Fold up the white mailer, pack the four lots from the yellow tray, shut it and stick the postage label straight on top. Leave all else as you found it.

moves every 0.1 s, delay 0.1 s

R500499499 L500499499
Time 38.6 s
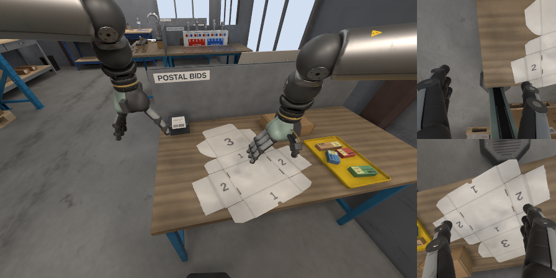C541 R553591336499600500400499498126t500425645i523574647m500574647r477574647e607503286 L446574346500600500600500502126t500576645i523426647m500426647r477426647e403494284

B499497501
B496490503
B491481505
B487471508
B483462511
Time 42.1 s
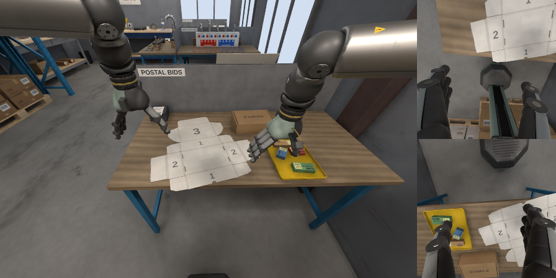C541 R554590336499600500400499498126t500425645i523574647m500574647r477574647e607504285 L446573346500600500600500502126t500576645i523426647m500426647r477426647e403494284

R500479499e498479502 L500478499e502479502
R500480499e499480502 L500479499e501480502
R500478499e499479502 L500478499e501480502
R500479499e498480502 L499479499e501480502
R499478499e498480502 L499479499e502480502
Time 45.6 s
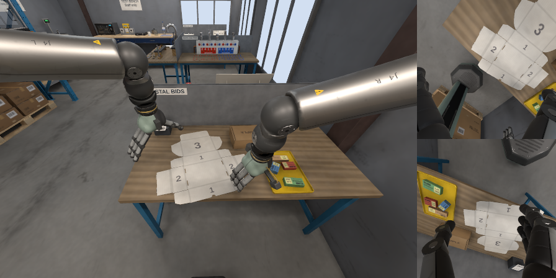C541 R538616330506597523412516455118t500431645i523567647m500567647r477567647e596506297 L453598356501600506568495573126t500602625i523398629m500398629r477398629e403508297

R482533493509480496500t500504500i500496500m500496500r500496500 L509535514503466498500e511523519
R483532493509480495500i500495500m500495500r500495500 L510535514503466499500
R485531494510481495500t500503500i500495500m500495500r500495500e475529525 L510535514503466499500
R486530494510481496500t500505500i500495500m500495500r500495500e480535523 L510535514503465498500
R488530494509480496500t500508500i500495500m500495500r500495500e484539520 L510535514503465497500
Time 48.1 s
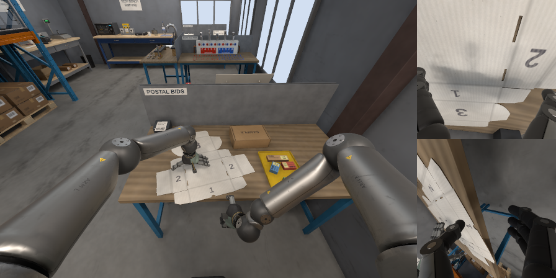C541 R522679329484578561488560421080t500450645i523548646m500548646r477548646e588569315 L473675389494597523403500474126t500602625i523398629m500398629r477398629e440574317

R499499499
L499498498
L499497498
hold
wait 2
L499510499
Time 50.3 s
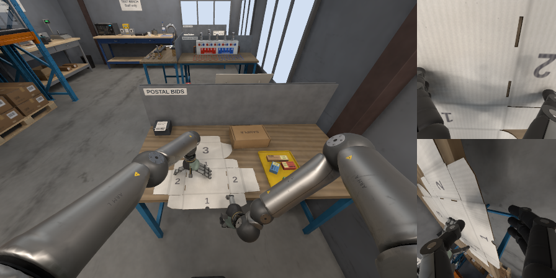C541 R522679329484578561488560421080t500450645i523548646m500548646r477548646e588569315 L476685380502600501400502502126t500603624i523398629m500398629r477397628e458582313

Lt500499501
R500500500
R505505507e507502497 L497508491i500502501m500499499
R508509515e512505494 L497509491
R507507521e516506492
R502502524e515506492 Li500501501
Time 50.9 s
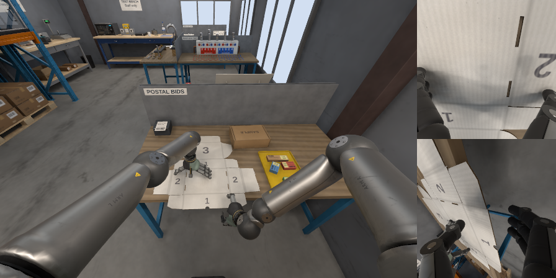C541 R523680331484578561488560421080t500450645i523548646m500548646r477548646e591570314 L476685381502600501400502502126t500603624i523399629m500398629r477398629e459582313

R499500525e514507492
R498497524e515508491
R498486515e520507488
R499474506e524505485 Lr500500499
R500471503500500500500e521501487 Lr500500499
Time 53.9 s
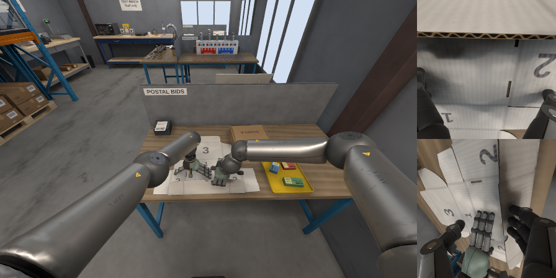C541 R512662367484588545490544411080t500450645i523549647m500548647r477547647e589567315 L476685380501600501400501502126t500603625i523398628m500396628r477397628e459582313

R509485480i500497500
R516489482i500497500 Lm500501500
R524490485e525490489 Lt500498502i500504503m500503502r500501501
R529491487e529490486
R533493488i500500499e533492482 Li500504503m500503501
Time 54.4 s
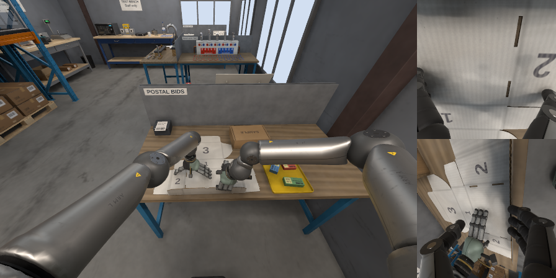C541 R519654357484587547490546412080t500450645i523547647m500548647r477548647e599563311 L476685381501600501400501503126t500602625i523396628m500396627r477397628e459582313

R534495488499500501500i500502499e535495477 L497510488i500504503m500503501r500502501e498503499
R533495487497502507500e542498467 L497511480e477497506
R532494483495504513500i500502500e549500455 L497510471e461497508
R531493482495505517500e549502447 L497510465m500501500
R533492484494507521500e544502441 L497510462499503505500
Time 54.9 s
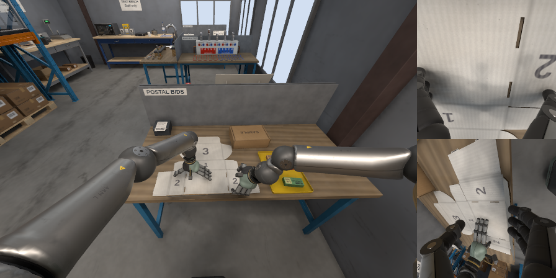C541 R537651349476587544483541410081t500450645i523547646m500548647r477548647e620561295 L476685377502600501400502503126t500603624i523398629m500399629r477399629e446579316

R534494487492507523500 L497510459499503505500m500500499
R529496491492507524500 L497510459499503504500m500499499
R522497496492508523500t500502500i500498500m500498500r500498500 L497510459499503504500r500499499
R513499501489508520500t500504500 L497510460499503505500t500497503i500502501m500498498
R506501506487508516500t500501500i500499500m500499500r500499500 L497510461i500501501r500498499
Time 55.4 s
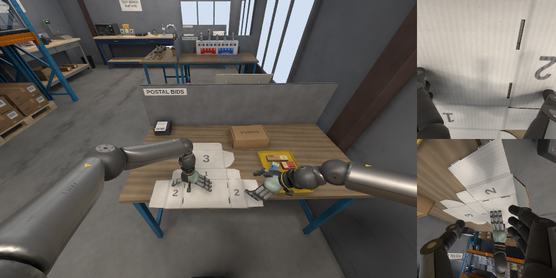C541 R551648343450578539461519410081t500450645i523548647m500548647r477548647e638561267 L476685362502600501400502504126t500603624i523399629m500399630r477399629e426579316

R503502513485509514500t500503500i500497500m500497500r500497500 L497510461499503504500
R502503517484509513500t500503500i500495500m500495500r500495500 L497509464502503504500r500499499
R502503522484509512500 L497508477513502505500
R501504525484509512500t500503500i500495500m500495500r500495500 L497507489522501505500m500498498e489503496
R501505528484508512500t500503500i500495500m500495500r500495500 L497507493526501504500
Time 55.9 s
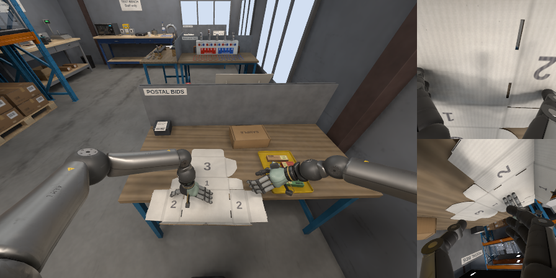C541 R555649349434569529446483418073t500453645i523544647m500544647r477544647e636564271 L476685346501600506400501506126t500602625i523397628m500398629r477397628e416580313

R501506530484508512500t500504500i500495500m500495500r500495500 L497507495524501504500
R501506531485509512500t500505500i500495500m500495500r500495500e481511529 L497507496514501504500r500501500
R500508532485509512500t500505500i500495500m500495500r500495500e479513526 Lt500498501
R500508531484509512500t500505500i500495500m500495500r500495500
R500508528484509512500t500505500i500495500m500495500r500495500 Li500503502
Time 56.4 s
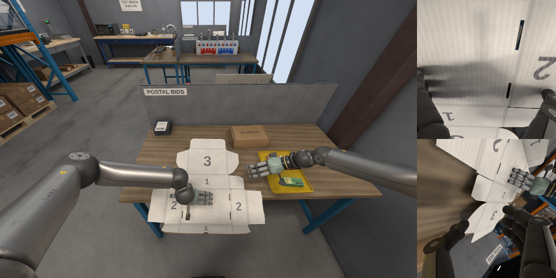C541 R556652367422558521443444440061t500459645i523537647m500537647r477537647e627569286 L477684346500591540400498506126t500602625i523397628m500398629r477398629e411581311

R500507524485509511500t500505500i500495500m500495500r500495500 Lr500499499
R500507519486508510500t500505500i500495500m500495500r500495500
R499506513488507509500t500505500i500496500m500496500
R499506508490506508500t500505500i500497500m500496500r500497500
R497507506493504505500t500505500i500498500 Lr500499499
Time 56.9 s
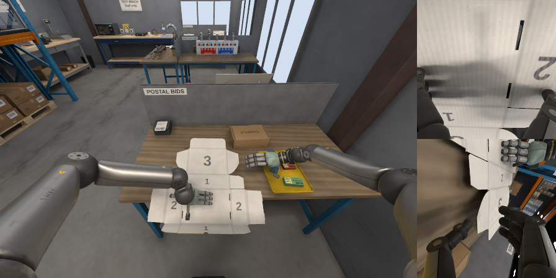C541 R556656379413547518450420467048t500465645i523530647m500530647r477530647e615579295 L477684346501592540400498506126t500602625i523398629m500398629r477398629e410581311

R493510505496503503500t500504499i500497499m500497499r500497499 Lt500499502
R485512504t500501500i500499500m500499500r500499500
R478516503t500501500m500501500r500501500 Li500502502m500498498
R470519503t500501500m500501500r500501500
R468520501
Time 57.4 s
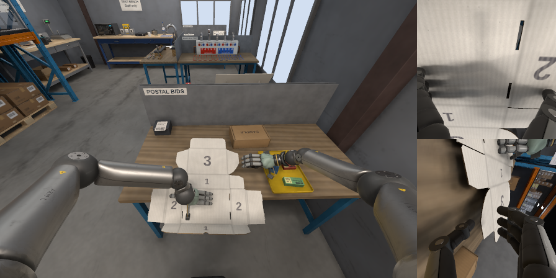C541 R551662382412543519454415475041t500469645i523528646m500528647r477528647e608586298 L477684346501592540400498506126t500603625i523398629m500398629r477398629e410581311

R479511500 Lt500498501
hold
hold
Li500504503
R496500499
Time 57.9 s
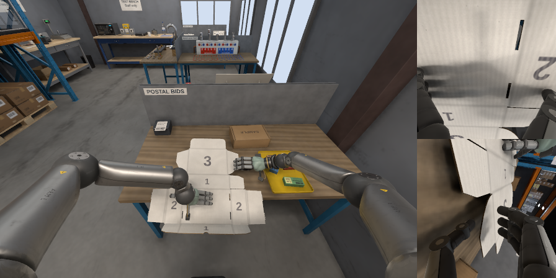C541 R542667382412543519454415475041t500470645i523528647m500528646r477528646e604590300 L477684346500592540400498506126t500602625i523397628m500397628r477398628e411581311

R485502496500501500500 Lt500499501
R474503493
R470504491500501500500
R469504491500502500500
R470504491
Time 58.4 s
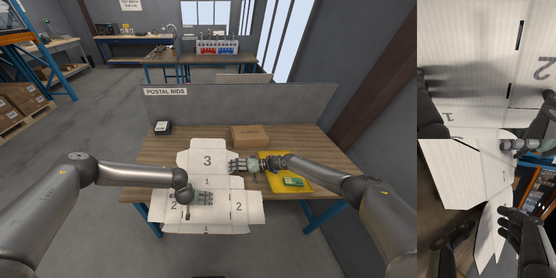C541 R534669380412543520453415476041t500470645i523528647m500528646r477528646e604592298 L477684346501592540400498506126t500603625i523398628m500398628r477398628e410581311

R475503492 L497507499497500504500
R485499494501501500500 L497509498487500504500
R495497495501500499500 L496510498477501504500
R501497496 L496510497472501504500e529499509
R500496500501499500500t500501500 L497510500474500503500e533500509
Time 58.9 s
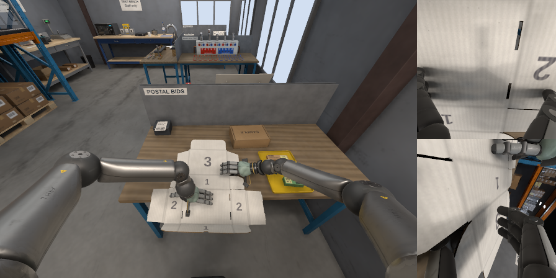C541 R524670377412543522452415476041t500470645i523528647m500528646r477528646e604594297 L477685345501597524400499507126t500603624i523398629m500398628r477397628e413580312

R499496512501499500500 L496510511485499503500
R497496523501498500500t500502500 L496510523494498503500i500500501r500501501
R496495529501498499500t500503500 L495510533499497503500i500499500
R495497529501498499500 L495510536t500498502r500502502
R495498528t500504500 L495509535499497504500r500503502
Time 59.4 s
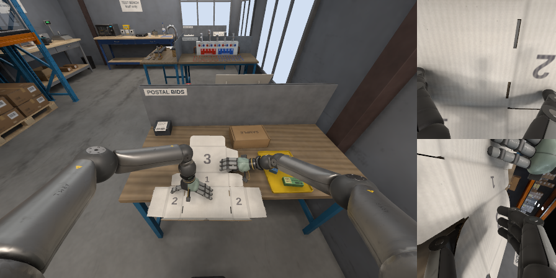C541 R523668385412543520453416473043t500468645i523528647m500528646r477528646e596594303 L477685353501600501400501506126t500603625i523397628m500397628r477396627e423579316

R496495521503497498500t500503499i500502500m500501500r500501500 L495508530500496504500i500503502
R496490502512494495500 L496508518m500501500r500504503
R496487485519492493500t500501499i500503500m500503500r500503500 Li500504502
R498490478521492492500r500502500 Li500503502
R499495478522491492500t500501500i500502500m500503500r500503500 Lr500503502
